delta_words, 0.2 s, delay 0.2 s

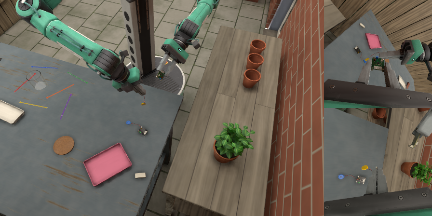R -81 720 552, 51 86 5, 86 -51 1, 1. L 6 677 628, -52 40 -75, -69 -71 10, 29. Camera 902, 0 84 55, 100 0 0

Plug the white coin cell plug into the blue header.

R right 22 up 11 near 12 tipaway 6 cw 15 tipright 5 open 3 L right 1 tipaway 0 close 10
